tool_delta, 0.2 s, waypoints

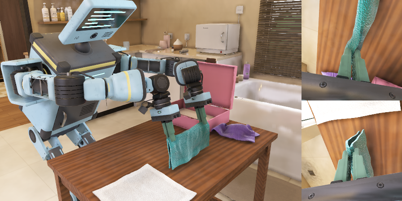R 64 431 858, 22 94 -25, -65 34 68, 6. L 214 432 1008, 23 94 -25, -65 34 68, 5. Base. Camera 1287, -1 31 95, 100 3 0

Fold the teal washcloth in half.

R500512503504501500501 L499512503504500500495 B500500500
